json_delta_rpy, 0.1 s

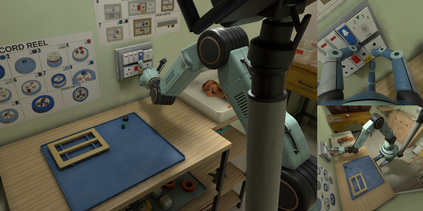R 715 -69 180, 95 -30 0, -15 -45 -88, 38, tips 0 -33 147, 11 6 140, -27 23 147. Base. Camera -199 530 663, 68 -51 -53, -59 -81 1

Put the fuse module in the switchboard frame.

{"arm": {"position": {"x": -2.2, "y": -0.2, "z": -0.1}, "grip": 0.37, "thumb": {"thumb_x": 0.0, "thumb_y": -1.5, "thumb_z": 0.4}, "index": {"index_x": 2.7, "index_y": 2.2, "index_z": 1.6}, "middle": {"middle_x": 0.5, "middle_y": -2.5, "middle_z": 0.3}}}
